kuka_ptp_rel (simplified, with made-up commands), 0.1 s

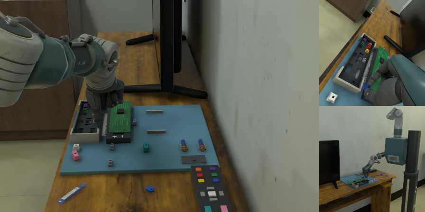R joints 56 59 -86 116 76 -37 -20, 411 -75 67, 1 6 -100, 30 95 6, 0, tips 15 36 124, 16 57 125, 7 44 67, -10 41 60, -21 41 55. Torso joints 626. Base. Camera 253 -1047 516, 27 88 -39, 95 -30 -1

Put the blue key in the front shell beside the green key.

PTP_REL {A1 -0.48, A2 -3.04, A3 0.39, A4 0.45, A5 -4.32, A6 -1.53, A7 4.94}
GRIP(0.1)
